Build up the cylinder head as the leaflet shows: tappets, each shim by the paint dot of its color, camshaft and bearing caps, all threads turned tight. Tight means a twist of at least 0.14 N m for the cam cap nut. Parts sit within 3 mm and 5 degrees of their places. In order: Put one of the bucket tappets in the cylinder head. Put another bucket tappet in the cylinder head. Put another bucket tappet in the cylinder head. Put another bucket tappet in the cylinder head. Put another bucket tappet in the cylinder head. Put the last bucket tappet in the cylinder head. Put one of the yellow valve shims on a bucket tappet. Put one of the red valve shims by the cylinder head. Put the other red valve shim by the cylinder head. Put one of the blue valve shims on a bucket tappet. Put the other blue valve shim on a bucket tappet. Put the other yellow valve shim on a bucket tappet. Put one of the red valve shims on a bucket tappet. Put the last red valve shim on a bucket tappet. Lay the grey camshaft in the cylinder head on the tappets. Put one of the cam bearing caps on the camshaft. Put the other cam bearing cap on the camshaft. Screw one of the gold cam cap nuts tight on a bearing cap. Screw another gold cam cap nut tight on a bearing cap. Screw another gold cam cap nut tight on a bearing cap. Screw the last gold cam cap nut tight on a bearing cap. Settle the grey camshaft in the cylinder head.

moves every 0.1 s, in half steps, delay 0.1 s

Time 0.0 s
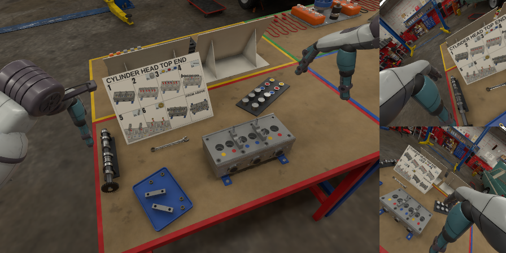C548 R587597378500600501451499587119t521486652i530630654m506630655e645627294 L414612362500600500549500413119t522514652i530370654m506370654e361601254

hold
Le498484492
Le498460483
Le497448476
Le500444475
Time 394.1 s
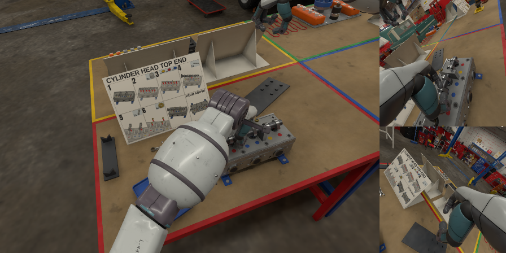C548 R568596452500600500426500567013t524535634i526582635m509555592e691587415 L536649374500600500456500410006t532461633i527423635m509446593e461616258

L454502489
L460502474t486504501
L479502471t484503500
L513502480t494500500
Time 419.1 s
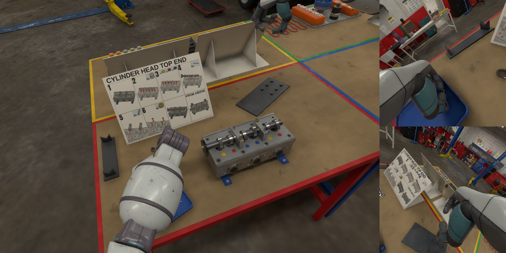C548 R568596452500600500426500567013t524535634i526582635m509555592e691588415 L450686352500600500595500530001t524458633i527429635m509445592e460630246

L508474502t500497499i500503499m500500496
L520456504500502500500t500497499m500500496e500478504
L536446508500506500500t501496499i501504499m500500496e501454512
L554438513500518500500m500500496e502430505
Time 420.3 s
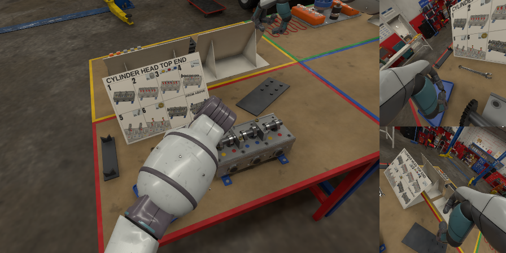C548 R568596452500600500426500567013t524535634i526582635m509555592e690588415 L485652359500600500598500481000t524457633i528430636m509444579e461609250

L586450521501536498500e510466528
L590456523500536500500
L591464524499536497500
L589474525499534497500
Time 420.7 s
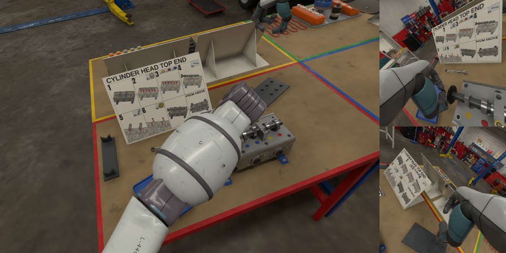C548 R568596452500600500426500567013t524535634i526582635m509555592e691587415 L505641364499600500589501455000t524457633i528430636m509444579e463603257

L585480523501532498500e514480542
L573488521501528498500
L559492516501522498500
L557496517501520498500
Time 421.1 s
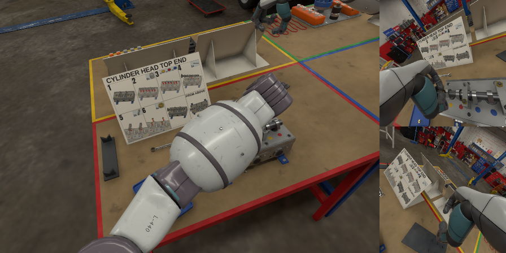C548 R568596452500600500426500567013t524535634i526582635m509555592e691588415 L523637369500600500576500435000t524457633i528430636m509444579e466599267

L563496518501522498500
L574496522501528498500e515488540
L586498526500532500500
L583500527500530500500
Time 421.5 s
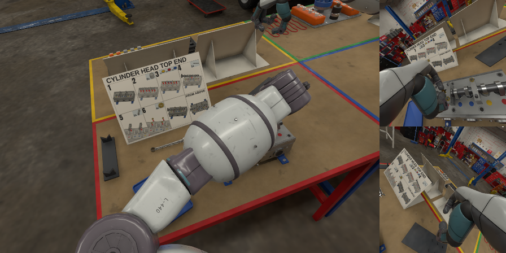C548 R568596452500600500426500567013t524535634i526582635m509555592e690588415 L537637373500600500563500423000t524457633i528430636m509444579e468598274

L572506523499526497500
L556514519501524498500
L542526516501520498500e507512524
L528534511501512498500e502518517
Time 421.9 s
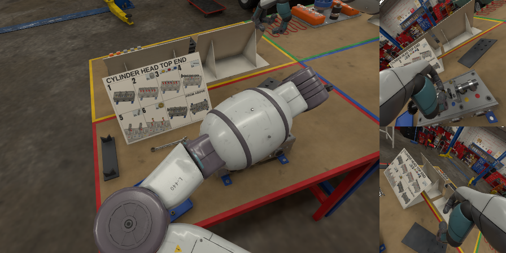C548 R568596452500600500426500567013t524535634i526582635m509555592e691588415 L552639378499600500547500412000t524457633i528430636m509444579e472598285

L514536508e499520511
L505526503501502498500e498516504
L500510500e497504496
Le499500497
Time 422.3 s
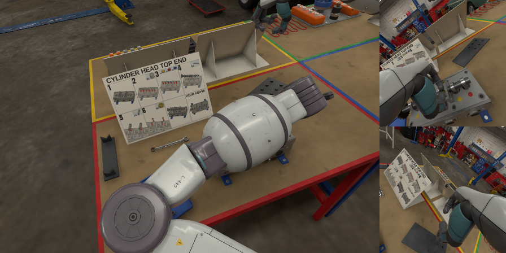C548 R568596452500600500426500567013t524535634i526582635m509555592e690588415 L555645380500600500543500410000t524457633i528430636m509444579e472601288

hold
hold
L501504498
L500504496
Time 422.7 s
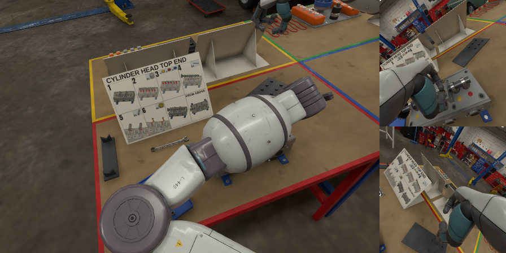C548 R568596452500600500426500567013t524535634i526582635m509555592e691587415 L555645380500600500543500410000t524457633i528430636m509444579e472601287

L500506496
L499506497
L500506500
L499506502
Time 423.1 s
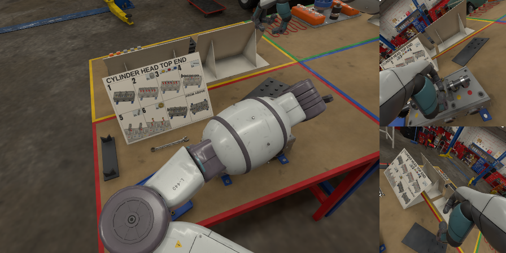C548 R568596452500600500426500567013t524535634i526582635m509555592e691587415 L555646379500600500543500410000t524457633i528430636m509444579e472602287

L499508502
L500498500
hold
Lt501496499i500505497
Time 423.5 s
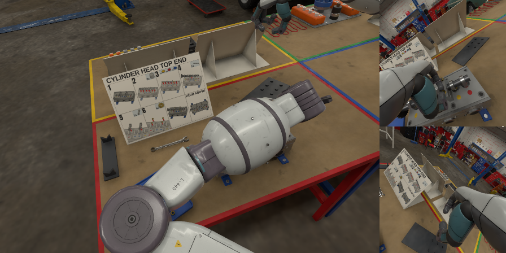C548 R568596452500600500426500567013t524535634i526582635m509555592e691587415 L555647379500600500543500410000t524454632i528433634m509444579e471602287

Lt500498500i500503499
Lt500498500
hold
L500502500500502500500
L500500500500514500500t500501500i500498500m500501503
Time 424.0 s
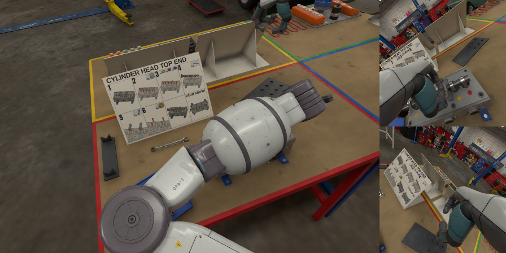C548 R568596452500600500426500567013t524535634i526582635m509555592e691587415 L555646379500600500543500410000t525453632i528435634m509444579e471602287

L499498502500528500500t500505501i499492501m500502509
L499500502500534500500t499508501i498489501m500501509
L499502502500534500500t500507501i499490501m500500508
L499500502501534498500i499495501m499499506
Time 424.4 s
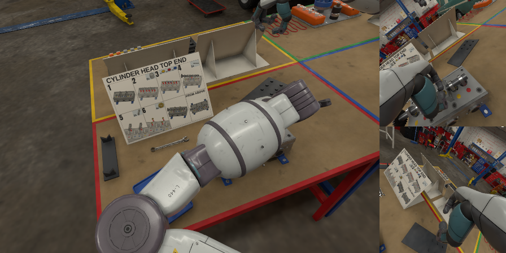C548 R568596452500600500426500567013t524535634i526582635m509555592e691587415 L555647379500600500524500403002t524458633i527426635m509446588e469606282

L501498503501534498500e487514473
L500500500500532500500
L500500500500532500500m500500501
L501502503499534497500
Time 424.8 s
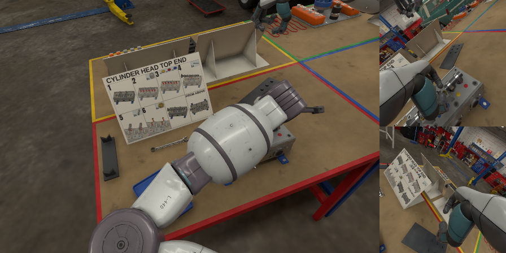C548 R568596452500600500426500567013t524535634i526582635m509555592e691587415 L555646380499600500502500400007t524461633i526423636m508445592e467608279

L499500502499534497500
L499502502501532498500
L501500503501532498500
L502500501500534500500e495514493
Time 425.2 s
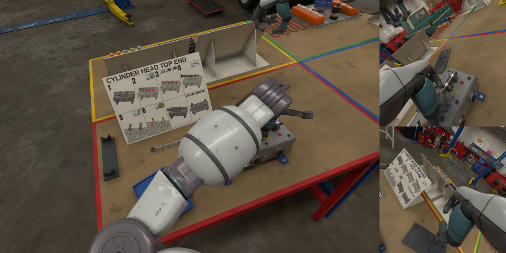C548 R568596452500600500426500567013t524535634i526582635m509555592e691587415 L555647380500600500476500403007t524461633i526423636m508446593e466613276

L502500501500530500500
L500500500499518497500
L500500500
L500500500500500500500
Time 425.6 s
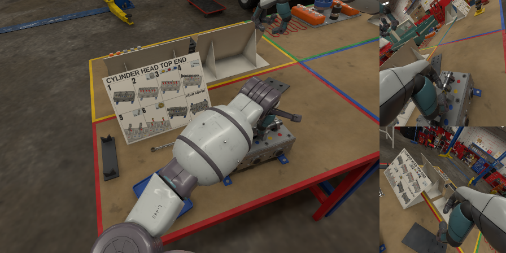C548 R568596452500600500426500567013t524535634i526582635m509555592e691587415 L555646380500600500457500410007t524461633i526423636m508446593e465615276

hold
hold
L500504500
L499508502
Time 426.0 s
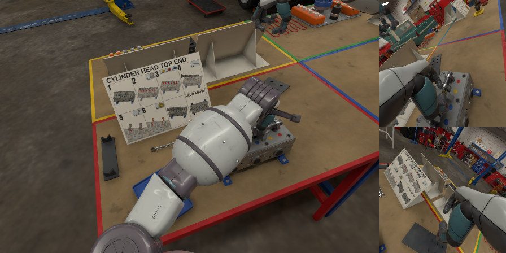C548 R568596452500600500426500567013t524535634i526582635m509555592e691587415 L555646380500600500457500410007t524461633i526423636m508446593e465616276

L499510502
L499508497
L494506486
L491506475
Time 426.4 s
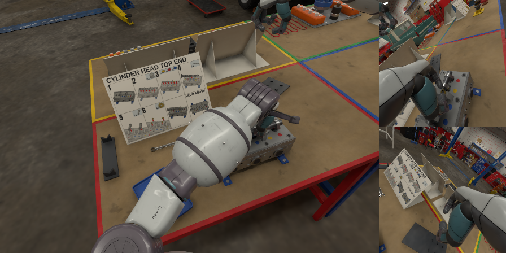C548 R568596452500600500426500567013t524535634i526582635m509555592e691587415 L555648380500600500457500410007t524461633i526423636m508446593e465616275

L506504476
L525502486e504488509
L529502509i501506498
L522500530i501504498
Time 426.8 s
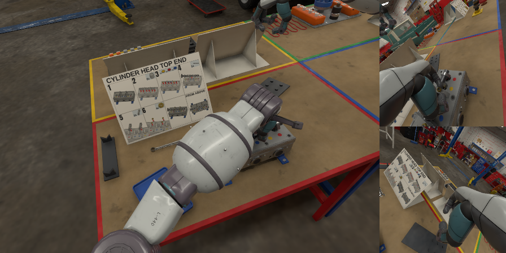C548 R568596452500600500426500567013t524535634i526582635m509555592e691588415 L557649376500600500457500410008t524461633i526420636m508446593e465616273

L501500537i500501499
L479500530
L464500519
L457504513t495496499
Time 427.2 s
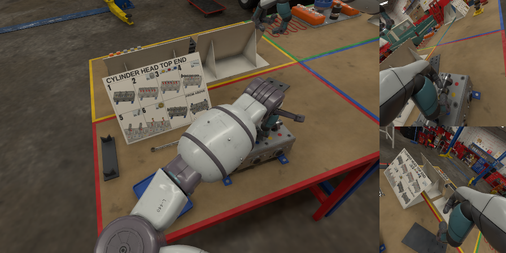C548 R568595452500600500426500567013t524535634i526582635m509555592e691588415 L557648382500600500456500410010t529465634i526423635m508446593e466616278

L462506495t494493498
L476504473i500499501
L501498464t500499500e493492471
L524496468t501501500
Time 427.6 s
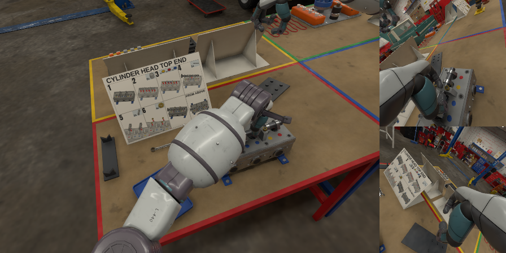C548 R568596453500600500426500567013t524535634i526582635m509555592e691588415 L550649381500600500457500410005t523460633i526423635m508446593e464618273

L534498480
L541504488i501505498
L534506509i501507497
L522502530
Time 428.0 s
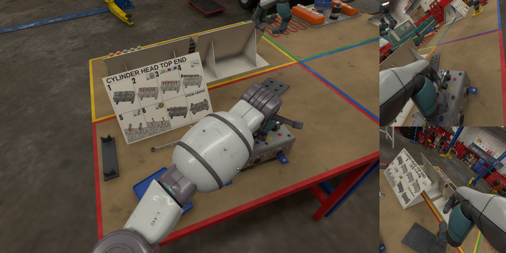C548 R568596453500600500426500567013t524535634i526582635m509555592e691588415 L558649376500600500457500410007t524461633i526422636m508446593e465616275

L499500536i500501500
L479500530i500500501
L464500521i500499501e497498489
L454502514t494497499e494502481
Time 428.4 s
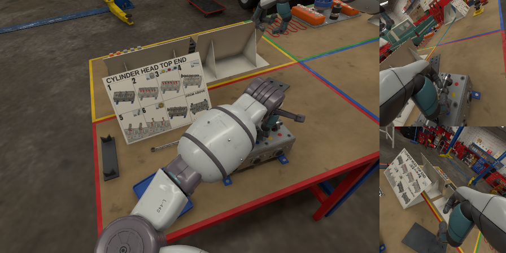C548 R568596452500600500426500567013t524535634i526582635m509555592e691588415 L558649382500600500456500410009t529463634i526423635m508446593e466616279

L454504498t490495499e489508467
L469506477t494495499
L498502465t500499500
L525498466
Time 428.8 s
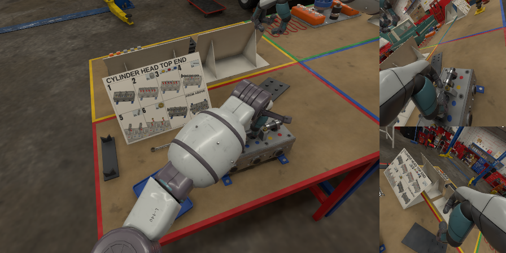C548 R567596453500600500425500567013t524535634i526582635m509555592e690588415 L550649380500600500457500410005t522460633i526423636m508446593e464617271

L536498479
L542502489i501505498
L534504509i501508497
L522500530e513490539
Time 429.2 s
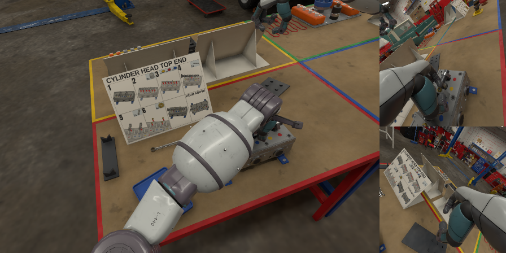C548 R568596453500600500426500567013t524535634i526582635m509555592e691588415 L558649376500600500457500410006t524460633i526422636m508446593e465616275

L499500536i500501500
L479500530i500499501
L464500521
L454504514
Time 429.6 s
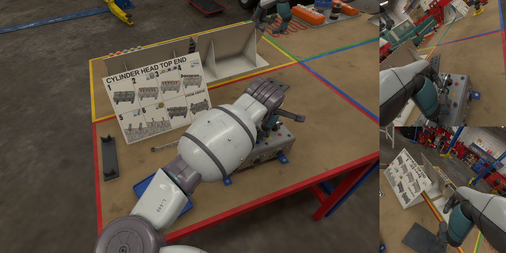C548 R569595452500600500426500567013t524535634i526582635m509555592e691587415 L558648382500600500456500410009t530464634i526423635m508446593e466616278

L454506498t493496499
L469506477t492495498
L498502465t498499500
L524496468e499490490
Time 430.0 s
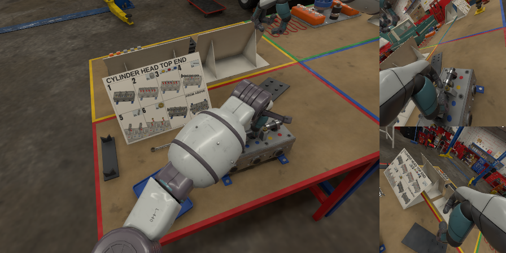C548 R567596453500600500425500567013t524535634i526582635m509555592e690588415 L550649380500600500457500410006t523460633i527423636m508446593e464618272

L536496479t502501500
L541502488i501505498
L534506509i501507498
L521502532
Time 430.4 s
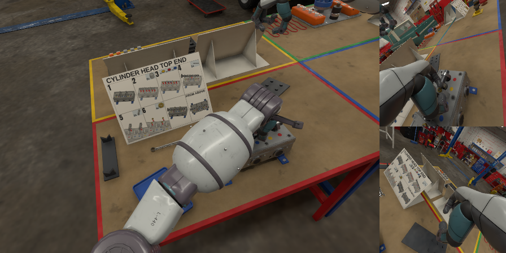C548 R568596452500600500426500567013t524535634i526582635m509555592e691587415 L558649376500600500457500410007t524461633i526422636m508446593e465616275

L499500536i500501500
L479500530i500499500
L464500519t498499500e497498489
L454502514t494497499e492502477
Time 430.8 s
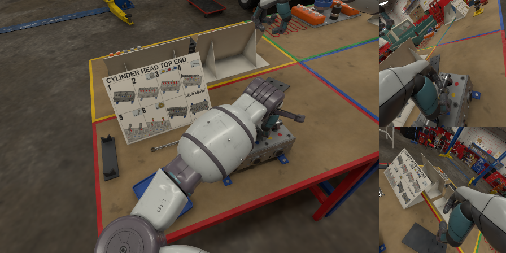C548 R568595452500600500426500567013t524535634i526582635m509555592e691587415 L558649382500600500456500410009t532464634i526423635m508446593e466616278

L453504495t490496499
L464506478t490494498
L497502467t498499499
L524496468t501500500
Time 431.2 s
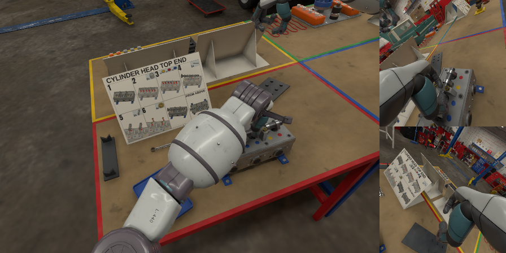C548 R567596453500600500425500567013t524535634i526582635m509555592e690587415 L550649380500600500457500410005t522460633i526423635m508446593e464617271

L536496479t502501500
L542502489
L536504508i501507498e511490533
L522502530e513490539
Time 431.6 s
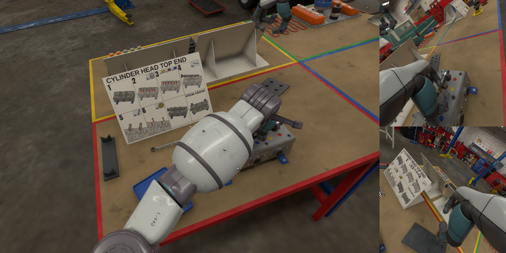C548 R568596453500600500426500567013t524535634i526582635m509555592e691587415 L557649376500600500457500410007t524460633i526420636m508446593e464617273

L499500536i500501500
L479500530
L464500521t498499500
L454502514
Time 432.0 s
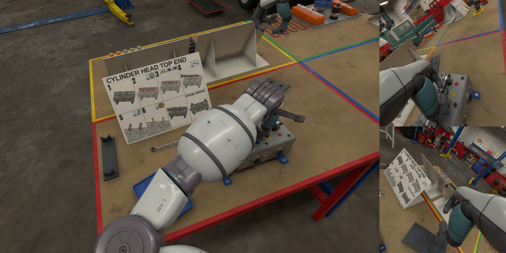C548 R568596452500600500426500567013t524535634i526582635m509555592e691587415 L558649382500600500456500410008t530463634i526423635m508446593e466616279

L453502495t489497499
L461504479t488494498
L495504468t498498499
L523498469t501500500e499490490
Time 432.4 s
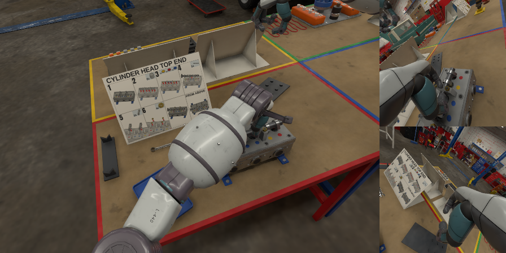C548 R568596453500600500425500567013t524535634i526582635m509555592e691588415 L550649381500600500457500410006t523461633i526423635m508446593e464618273

L539496478
L545500488
L536504508i501507497
L521502529
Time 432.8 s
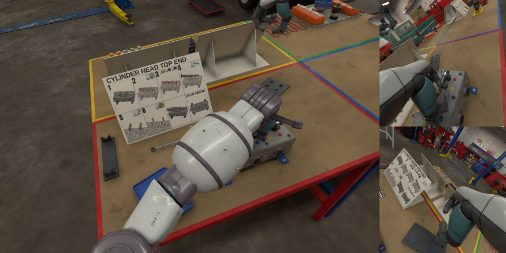C548 R568596453500600500426500567013t524535634i526582635m509555592e691587415 L557649376500600500457500410007t524461633i526421636m508446593e465616273

L499502536i500501500
L479500530i500499501
L464500521
L454502514e494502481
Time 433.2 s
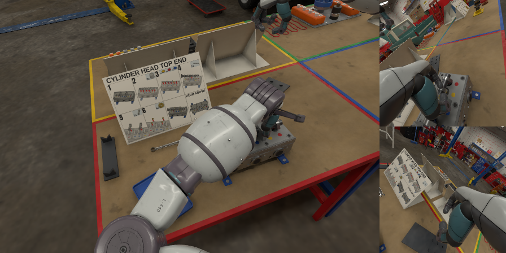C548 R568595452500600500426500567013t524535634i526582635m509555592e691587415 L558649382500600500456500410008t531463634i526423635m508446593e466617279

L453504495t492497499e489498465
L461504479t491495498
L495502468t497498499
L522498471t499500500
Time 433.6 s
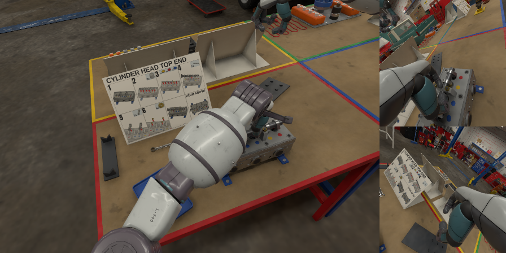C548 R567596453500600500425500567013t524535634i526582635m509555592e690588415 L550649380500600500457500410006t525461633i526423636m508446593e464617271

L528498495
L527502512
L515502515i501505498
Li500502499
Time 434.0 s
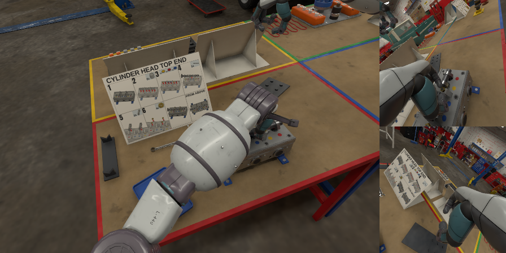C548 R568596452500600500426500567013t524535634i526582635m509555592e691587415 L555649379500600500457500410007t524461633i526422636m508446593e465617275

hold
hold
L493500487i500499500
L490502476
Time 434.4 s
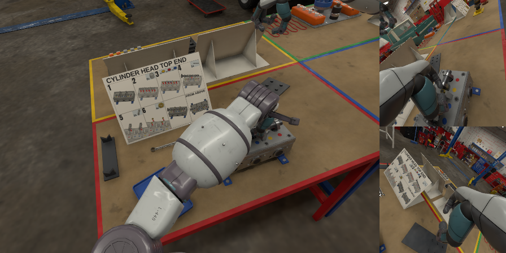C548 R568596452500600500425500567013t524535634i526582635m509555592e691587415 L555649379500600500457500410006t524461633i526423635m508446593e465617274

L505502478
L525504486i500504500
L532504508i501507499e511490531
L522500530i501506498e513492539
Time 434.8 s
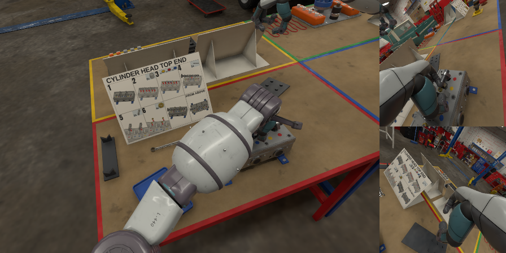C548 R568596452500600500426500567013t524535634i526582635m509555592e691587415 L557649376500600500457500410007t524461633i526421636m508446593e465616275

L501500537i500501499e510498528
L479502530e504500509
L464500519
L454502514t494496499
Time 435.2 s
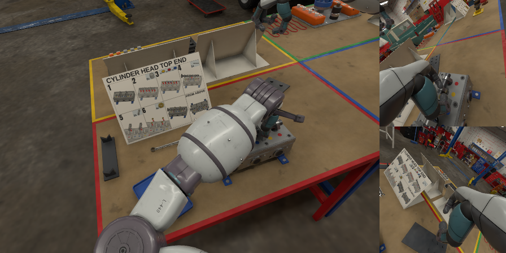C548 R568596452500600500426500567013t524535634i526582635m509555592e691587415 L558649382500600500456500410009t530464634i526424635m508446593e466616279

L454504496t493494498
L473504474t497497498
L501500464t500500499
L524496468t500501500
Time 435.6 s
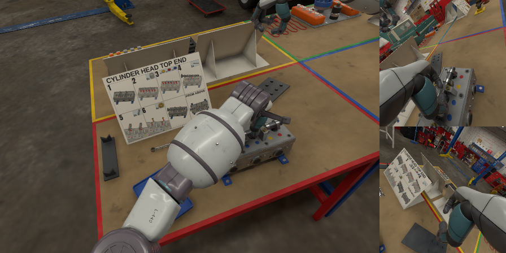C548 R567596453500600500425500567013t524535634i526582635m509555592e691587415 L550650381500600500457500410005t524460633i526423635m508446593e464617272

L536498479
L548502487
L547504505i501508497e512488536
L529500527i501507498
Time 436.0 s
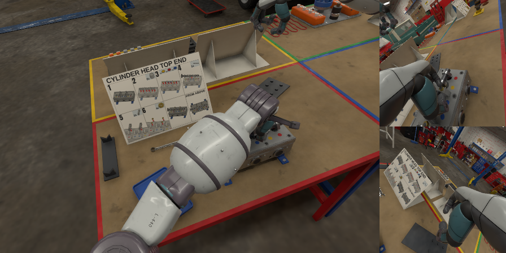C548 R567596453500600500426500567013t524535634i526582635m509555592e691587415 L556649377500600500457500410009t524461633i525418637m508446593e464617273

L500498534i500501500
L477500531
L464502521
L454504514
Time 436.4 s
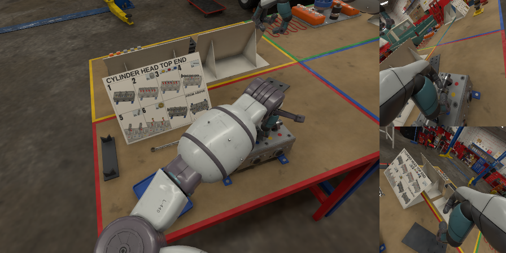C548 R568596452500600500426500567013t524535634i526582635m509555592e691587415 L558649382500600500456500410008t530463634i526423635m508446593e466616279

L453504495t489498499
L460506478t486496498
L492504468t496498499
L522498471t501500500e499488490
